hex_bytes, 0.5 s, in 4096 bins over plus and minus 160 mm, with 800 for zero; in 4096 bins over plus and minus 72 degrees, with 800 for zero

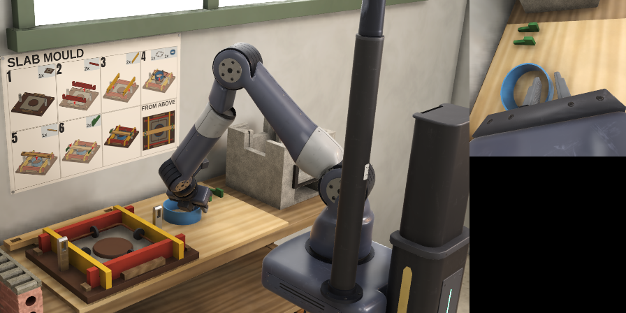R -66 824 1772, 25 70 67, 93 2 -36, 29. Base. Camera 879, 2 35 94, 100 -4 0

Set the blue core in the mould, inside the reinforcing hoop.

7A17FB8D4800800800BC3800800800
